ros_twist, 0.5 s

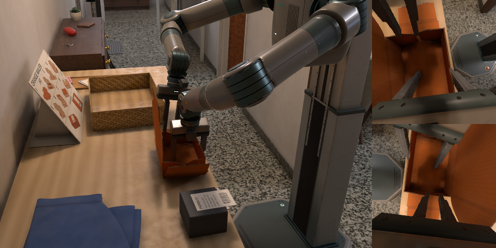R 530 -71 72, 18 16 -97, 98 -10 17, 30. L 494 53 18, -4 -27 -96, -99 10 1, 89. Base. Camera 846 1262 788, -24 -86 -45, -96 27 0

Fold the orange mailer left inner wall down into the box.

right_twist: {linear: {x: -0.015, y: 0.013, z: -0.017}, angular: {x: 0.00, y: 0.00, z: 0.01}}
right_gripper: {position: 0.030}
left_twist: {linear: {x: 0.000, y: 0.000, z: 0.000}, angular: {x: 0.00, y: 0.00, z: 0.00}}
left_gripper: {position: 0.090}
cmd_vel: {linear: {x: 0.000, y: 0.000}, angular: {z: 0.000}}
